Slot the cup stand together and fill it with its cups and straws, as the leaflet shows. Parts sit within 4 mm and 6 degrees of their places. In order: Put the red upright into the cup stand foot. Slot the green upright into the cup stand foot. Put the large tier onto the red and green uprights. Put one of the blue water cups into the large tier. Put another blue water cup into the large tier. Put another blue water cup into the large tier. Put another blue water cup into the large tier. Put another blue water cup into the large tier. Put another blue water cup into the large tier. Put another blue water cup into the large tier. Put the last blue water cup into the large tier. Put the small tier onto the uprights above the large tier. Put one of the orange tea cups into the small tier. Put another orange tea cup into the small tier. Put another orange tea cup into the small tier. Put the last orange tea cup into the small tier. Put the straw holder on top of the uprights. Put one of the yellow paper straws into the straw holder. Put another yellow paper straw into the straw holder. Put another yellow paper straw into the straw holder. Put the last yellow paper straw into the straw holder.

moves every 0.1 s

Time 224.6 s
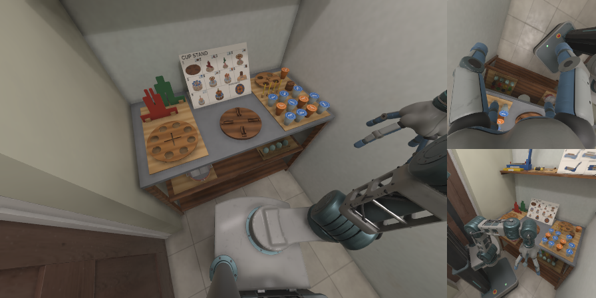C557 R639601323500600500400500497160t500407658i593500658m500593658r407500658e589545272

hold
R500497500
R500490500e500491500
R500482500e500482500
R500475500e500477500
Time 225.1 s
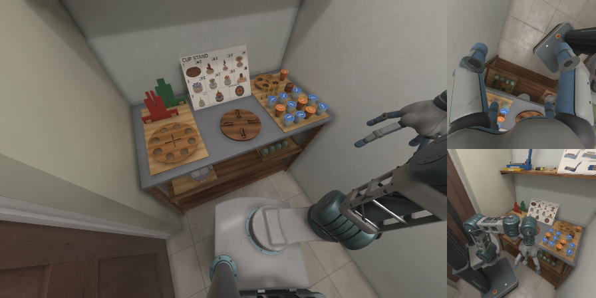C557 R639601323500600500400500497160t500407658i593500658m500593658r407500658e589546272

R500474500e500478501
R500476500e500478501
R500481500e500478500
R500488500e501482499
Re501491499
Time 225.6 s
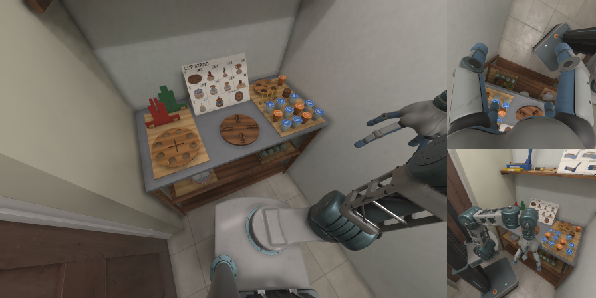C557 R639602323500600500400500497160t500407658i593500658m500593658r407500658e589546272

hold
hold
hold
hold
B499500501
B494500508
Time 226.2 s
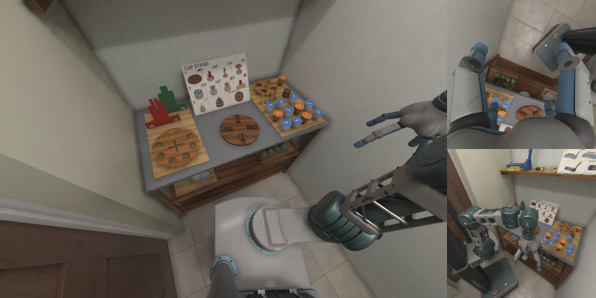C557 R639602323500600500400500497160t500407658i593500658m500593658r407500658e589545272

B485500521
R499499499 B474499537
B465498551
B458498561
R500500500 B453497566
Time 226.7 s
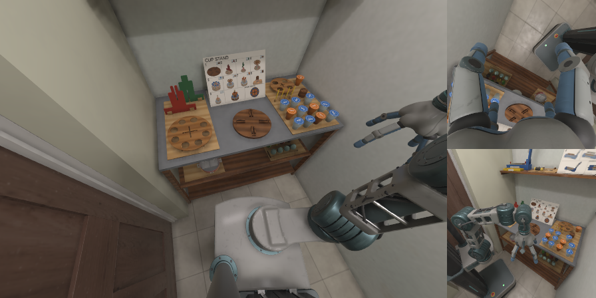C557 R638601323500600500400500497160t500407658i593500658m500593658r407500658e589545272

R500500500 B449497570
B449497570
B452497566
B457497560
B464498549
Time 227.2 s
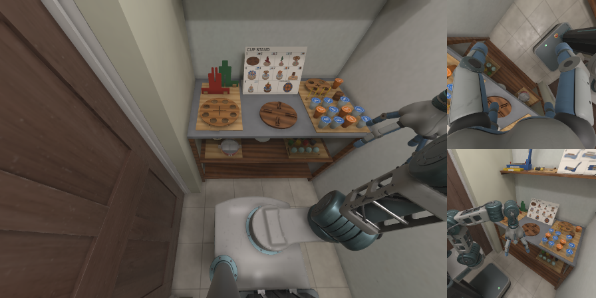C557 R638601323500600500400500497160t500407658i593500658m500593658r407500658e589545272

B473499535
B484499522
R501501500
hold
hold
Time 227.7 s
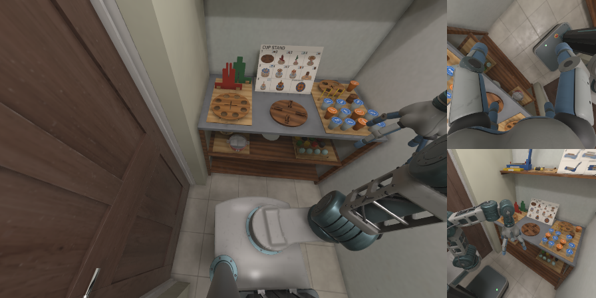C557 R638602323500600500400500497160t500407658i593500658m500593658r407500658e588545272

hold
hold
hold
B501500500
B507500501
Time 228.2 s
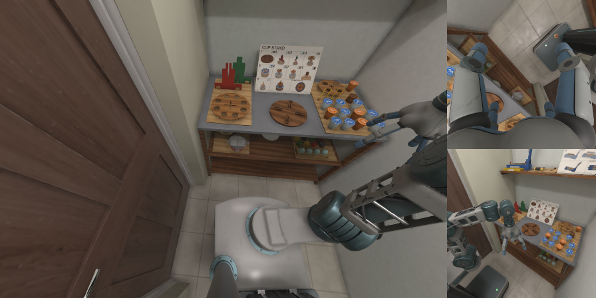C557 R638602323500600500400500497160t500407658i593500658m500593658r407500658e588545272

B518500503
B530500506
B541500509
B550501511
B557501511
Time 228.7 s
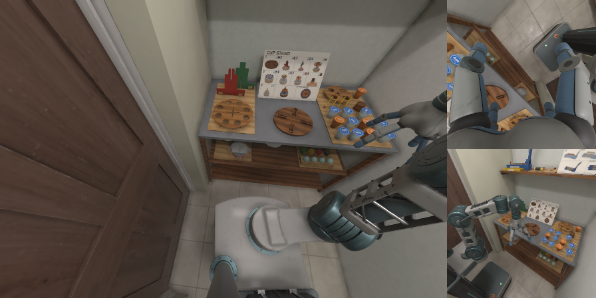C557 R638602323500600500400500497160t500407658i593500658m500593658r407500658e589545269

B562501510
B564501509
B563501509
B561501508
B556501507
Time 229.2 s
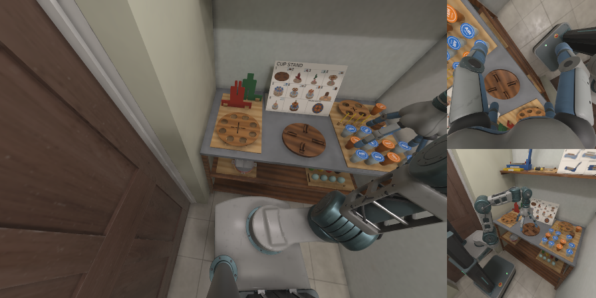C557 R638602323500600500400500497160t500407658i593500658m500593658r407500658e589545268

B549501506
B540501505
B529500503
B517500501
hold
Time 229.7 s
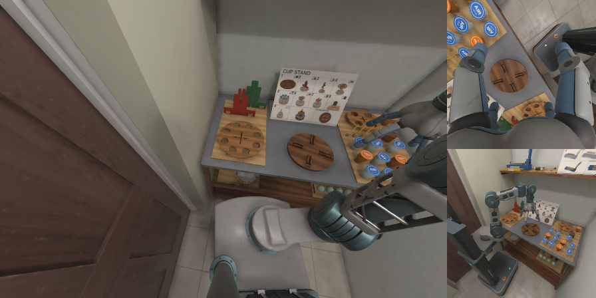C557 R638602323500600500400500497160t500407658i593500658m500593658r407500658e589545271

hold
B500500500
Ri503500499r497500499
Ri512500494r488500494
Ri519500490r481500490
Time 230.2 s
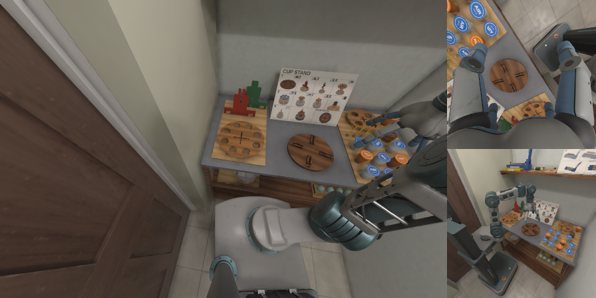C557 R638602323500600500400500497160t500407658i599500655m500593658r400500655e588545272

Ri520500488r480500488
Ri518500488r482500488
Ri514500489r486500489
hold
hold
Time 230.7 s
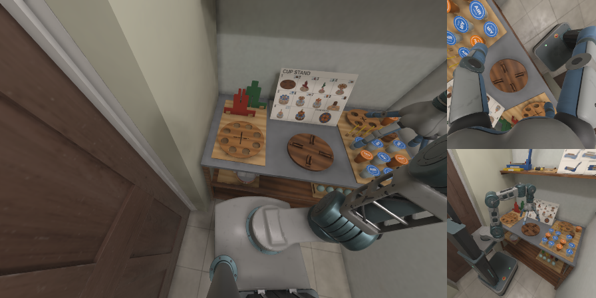C557 R638602323500600500400500497160t500407658i623500640m500593658r377500640e588545272

R495501505504500497500t500502500i502500498m500498500r498500498e487499497
R488503510507500494500t500512500m500488500e478498490
R477505520509500493500
R469506528509500494500t500511499m500489499
R464507535506500499500t500511499m500490499
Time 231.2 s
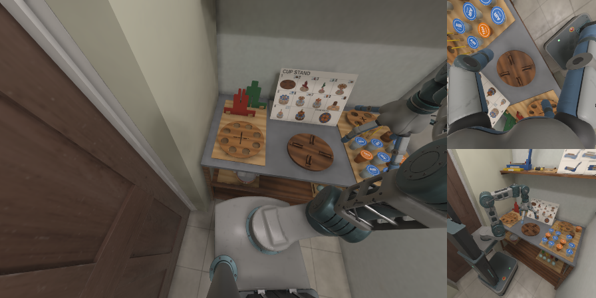C557 R629604333509599513400509498140t500421657i624500638m500580658r376500639e580545267

R460507538503500502500t500503501m500496501
R460508539501501504500t500515502i498500502m500477502r502500502
R459507539500501504500t500505501i500500499m500494501r500500499
R459507539500501504500t500517500i498500502m500476500r502500502
R458506539501501503500t500496498i501500499m500504498r499500499
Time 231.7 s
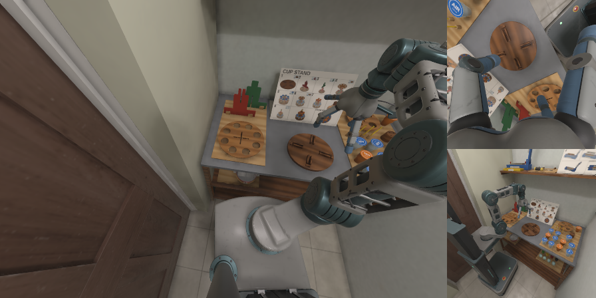C557 R607608353503599513400503500104t500437659i623500639m500560659r377500639e579545275

R458506538501502503500t500494499m500508498
R459506538501502502500t500491499
R459506538501502501500
R458506538502502501500
R458506538503502501500
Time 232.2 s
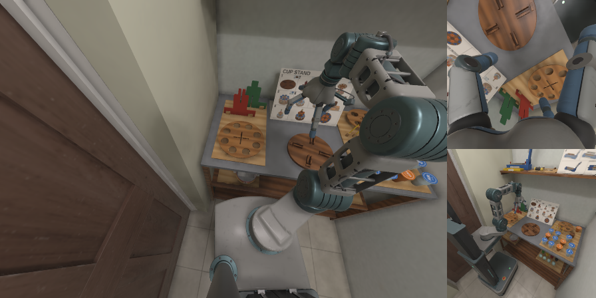C557 R585611373501599515400501504124t500428658i624500639m500572657r376500639e577545289

R459506538503502500500
R459506538505502500500
R458506538507502500500
R459507537510502501500
R459508537512503502500
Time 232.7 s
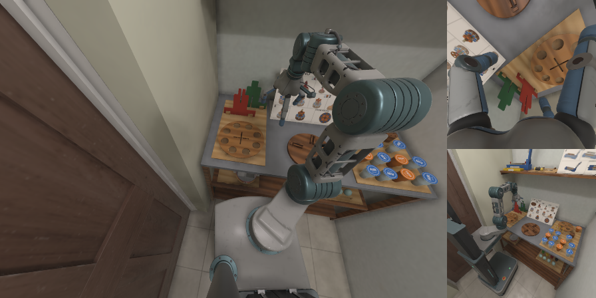C557 R563614393501596526400499508125t500428658i624500639m500572657r376500639e570545303

R460508537513503502500
R459508537511502502500
R459509538506502501500
R460510539501502500500
R461511540498502499500e472515546
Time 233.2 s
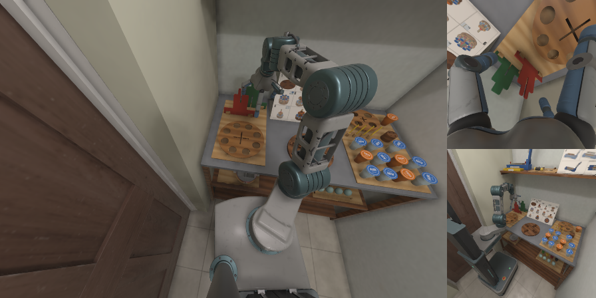C557 R542619413501593536401496512125t500428658i624500638m500572657r376500639e559548317

R461512539497501498500
R462514539498501498500
R464515538500502498500
R472516530
R482514521501501499500
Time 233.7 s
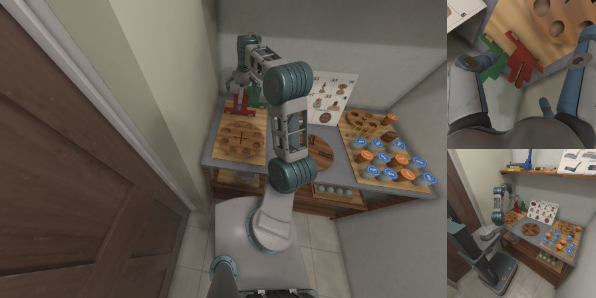C557 R524627430505594533401500515125t500428658i624500638m500572657r376500639e543558339

R493508511
R498503504
hold
hold
R500500500
hold
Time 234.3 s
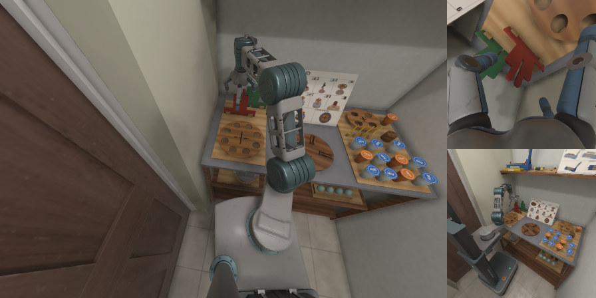C557 R523628432505594533401500516125t500428658i624500638m500572657r376500639e540560342

hold
R504510502t500505500m500494500
R508521504
R508526506t500505500
R505524507t500503500m500495500
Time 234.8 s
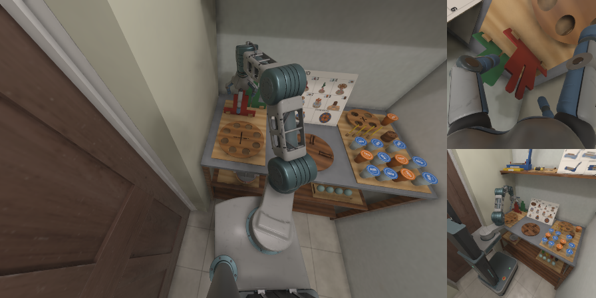C557 R525636434505594533401500516114t500433657i624500638m500566657r376500639e541562344

R502521507t500510500i498500502m500485500r502500502
R502518506t500501500i500500499m500499500r500500499
R501510504m500503500
hold
hold
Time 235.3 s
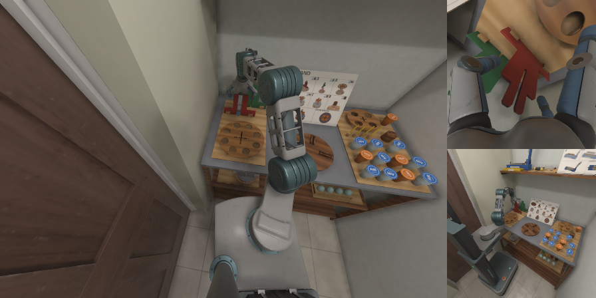C557 R526642436505594533401500516110t500435658i624500638m500564657r376500638e541565347

hold
hold
Rt500512500m500488500
hold
Rt500512500m500488500
Rt500512500m500488500
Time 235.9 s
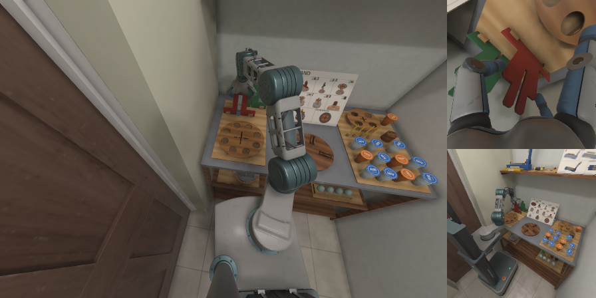C557 R526642436505594533401500516088t500447658i624500638m500554658r376500638e541565347

Rt500503500m500496500
Rt500509498i498500502m500484497r502500502
Rt500516496i494500505m500471493r506500505
Rt500521494i493500506m500466490r507500506
Rt500522494i493500506m500465490r507500506
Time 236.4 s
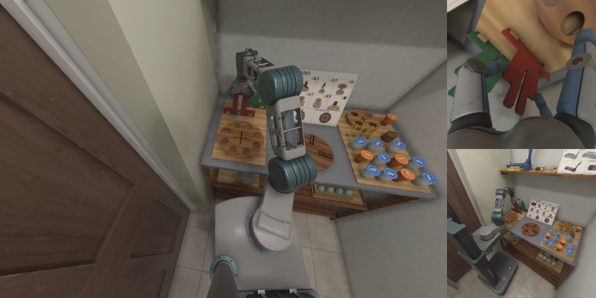C557 R526642436505594533401500516083t500450657i618500643m500552657r382500643e541565347

Ri493500505r507500505
Rt500521495i493500505r507500505
Ri493500505r507500505
R500496499i493500505r507500505
R500489499i493500505r507500505
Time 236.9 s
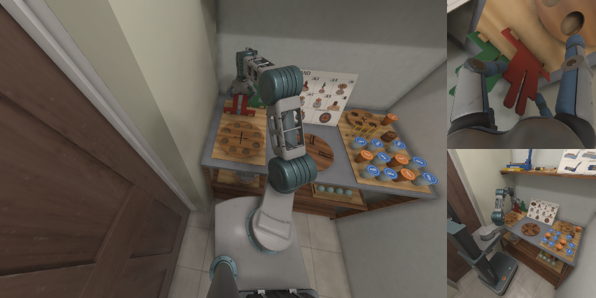C557 R526641436505594533401500516083t500450657i608500651m500553658r392500651e541564347

R500482500
R500477500i499500500r501500500
R501479499i503500498r497500498
R503486497
R512493493i498500501r502500501
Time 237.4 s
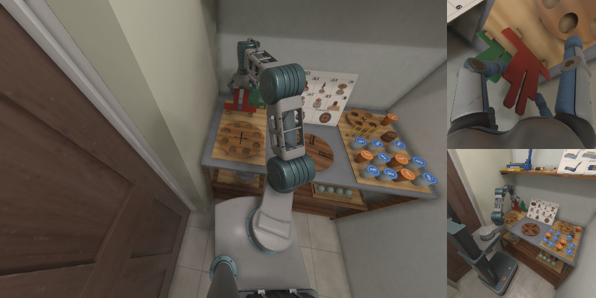C557 R527632435505594533401500515083t500450657i608500651m500553658r392500651e541562345

R523498485i498500501r502500501
R534498477500501500500
R542497470500502500500i498500501r502500501
R545495468500502499500
R546494467500503499500i497500502r503500502e531487468
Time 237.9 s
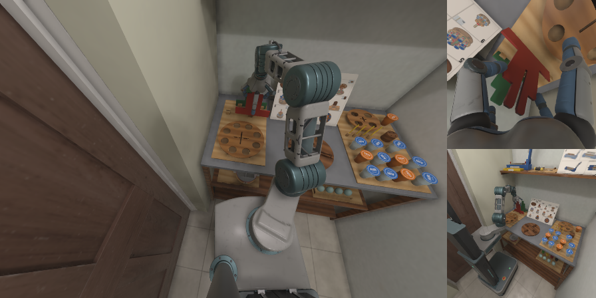C557 R547631422507594534402501518083t500450657i604500653m500553658r396500653e553554333

R546493467499503499500
R547493467499504500500
R546493467499504500500i500500499r500500499
R545493467499504499500
R545493466499505499500
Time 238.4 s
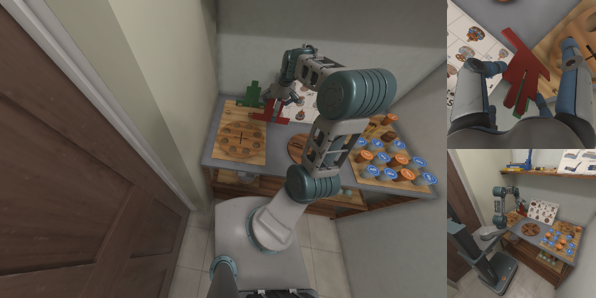C557 R571627405510594533403502525083t500450657i602500653m500553658r398500653e567548316

R545493466499505499500i496500502r504500502
R545494466499505499500
R545495466498505498500
R545497466498505498500
R544499465499505499500
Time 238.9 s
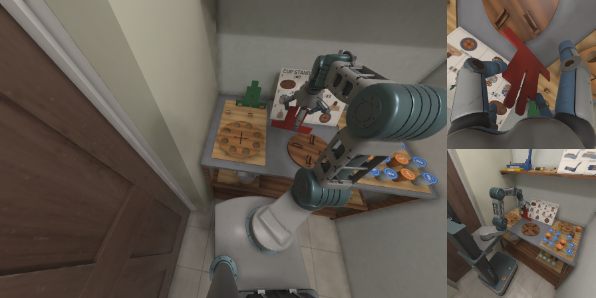C557 R595625387515594530406504533083t500450657i599500655m500553658r401500655e575546300

R545500464500504499500
R545502464500504499500
R543505465499504499500
R542508466499504499500
R536510471499503499500
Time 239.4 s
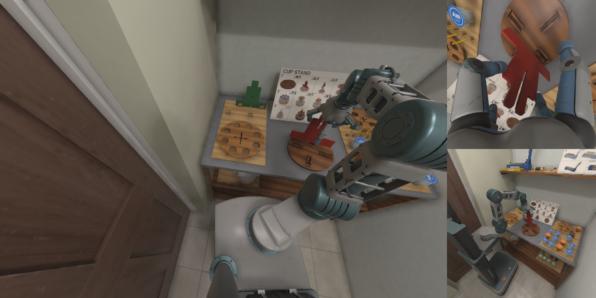C557 R617627369519594529408506540083t500450657i598500656m500553658r402500656e580545286

R525511479
R514509488
hold
R501501499500501500500
hold
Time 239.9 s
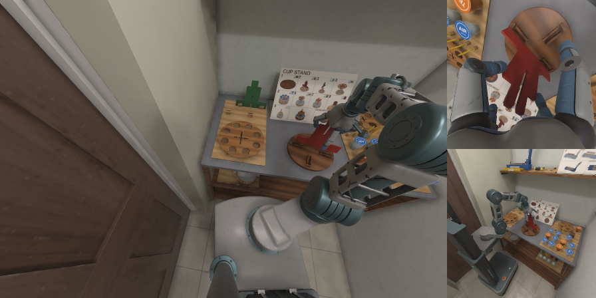C557 R623630365519594529409506541083t500450657i598500656m500553658r402500656e582545284

R500500500
hold
hold
hold
R500505500
R500509499500499501500
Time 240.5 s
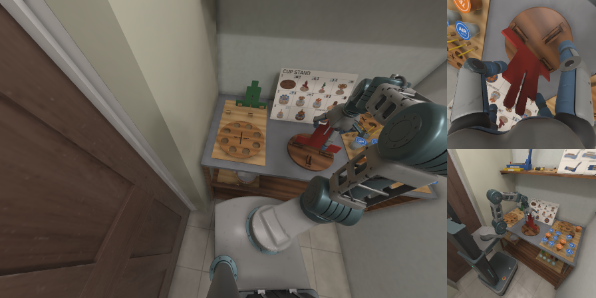C557 R623631365519594528409506541083t500450657i598500656m500553658r402500656e582545284

R500511499
R501509499
R500508500
R500507500
R500507500
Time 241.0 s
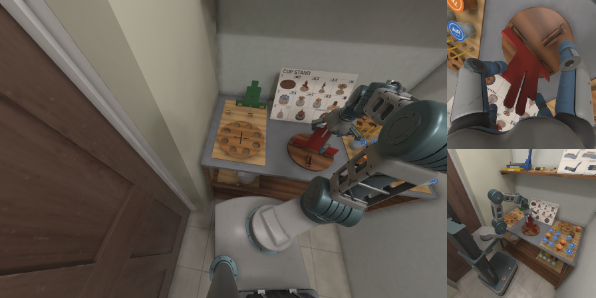C557 R623636364518594529409505540083t500450657i598500656m500553658r402500656e583545286

R500506500
R498504501
R497501501
R496500501
R497500501
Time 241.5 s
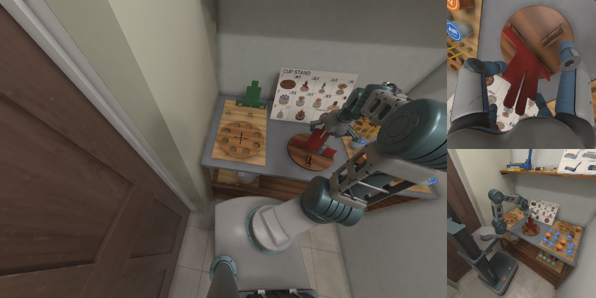C557 R622638365518594529409505540083t500450657i598500656m500553658r402500656e584545287

R500502500501500502500
R504503498502500503500
R505504497502500504500
R505504498502500504500
R504504498501500503500
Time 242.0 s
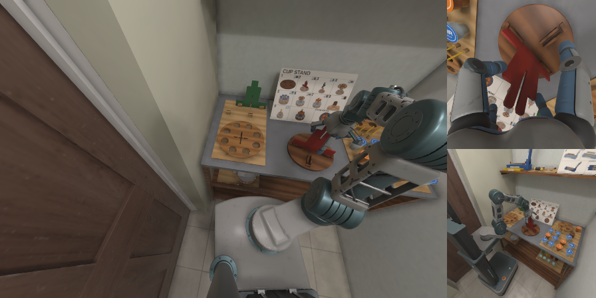C557 R624639364514594531408500540083t500450657i598500656m500552658r402500656e586545286

R502503499
R501502499
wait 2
Rt500510498m500482496
R500501499t500499500m500499500
R500500499t500498500m500502500
R500499499t500496500m500504500
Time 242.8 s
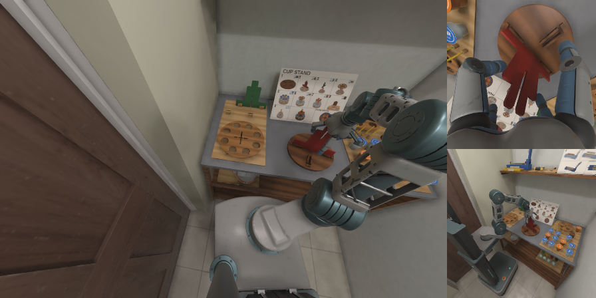C557 R624640364512594531408499540088t500448657i598500656m500555658r402500656e586545286

R500495498t500489500i507500496m500510500r493500496
R499491497t500479500i515500491m500520499r485500491
R498485495t500483501i520500487m500515500r480500487
R498482495t500491500i517500488m500509500r483500488e498499488
R498483504t500498500i511500492m500502500r489500492
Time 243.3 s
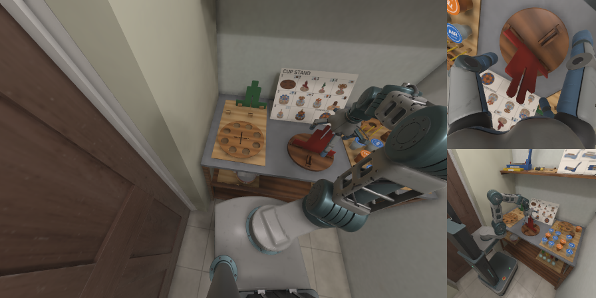C557 R624633362513594531408499540125t500428657i618500643m500572658r382500643e585545282

R498486515i507500494r493500494
R493486531500499501500
R486483542501498503500i502500498r498500498
R478485547502497504500i501500499r499500499
R473488547502496504500
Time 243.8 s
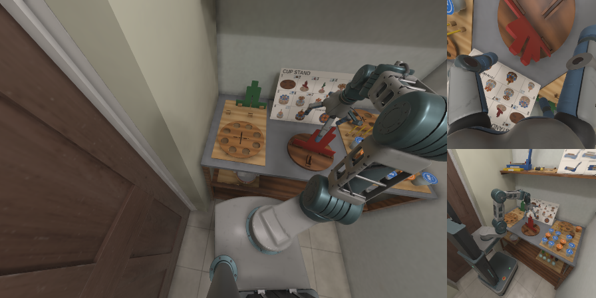C557 R616626380507594533407494537125t500428657i624500639m500572657r376500639e585546292

R467492546503496505500
R465495545503496505500
R462498543503496506500
R461499542503495506500
R460500541504495506500
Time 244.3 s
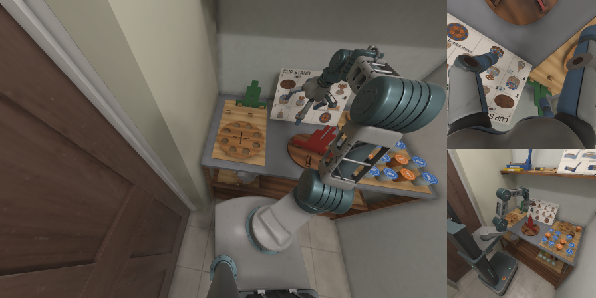C557 R597624403495593537406484529125t500428657i624500638m500572657r376500639e584549309

R459501540504495507500
R458502540504495507500
R458503539503495506500
R458504539503496506500
R459504540503496505500
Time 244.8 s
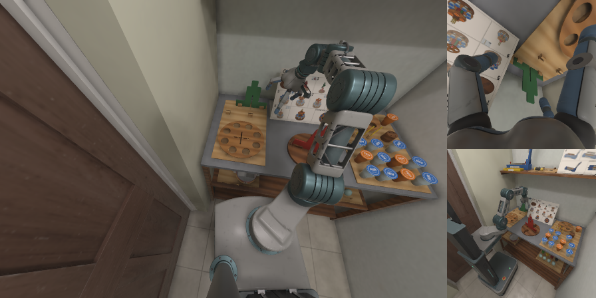C557 R574625424482590540406472521125t500428657i624500638m500572657r376500639e580555326

R460505540503496505500
R460506541503497504500
R462510542503498503500
R465513540502498502500
R474517532
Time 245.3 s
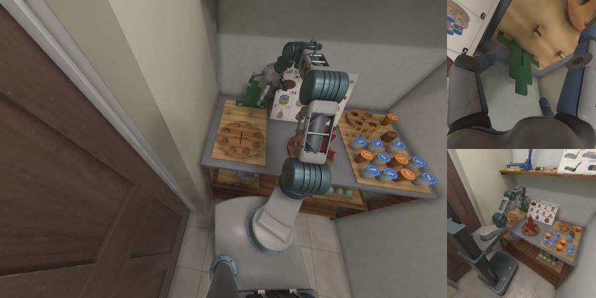C557 R554630444475587542407466515125t500428657i624500638m500572657r376500639e572565345

R484517523
R493511512
hold
hold
hold
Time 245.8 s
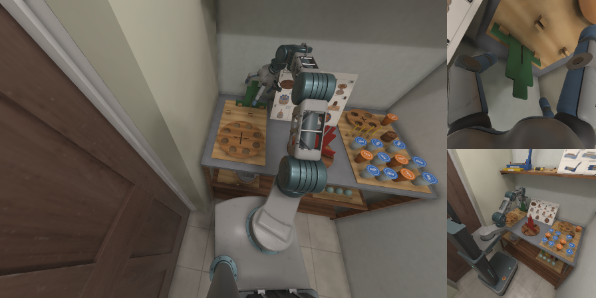C557 R551634449475587542407466515125t500428657i624500638m500572657r376500639e569570351

hold
R498510505t500505500m500495500
R495519509
R493524511t500505500m500495500
R494522511t500503500m500496500
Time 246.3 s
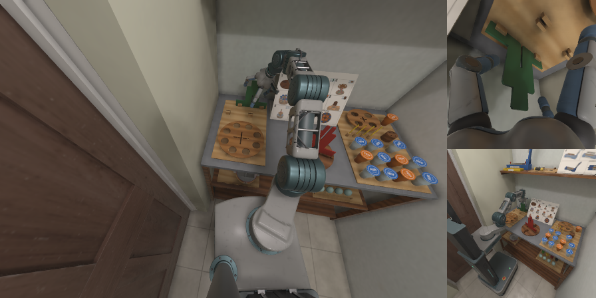C557 R549642452475587542407466515115t500433657i624500638m500567657r376500639e568574354

R496519509t500508500i498500502m500487500r502500502
R496516508t500504500i500500499m500495500r500500499
R497509504t500499500m500501500
hold
hold
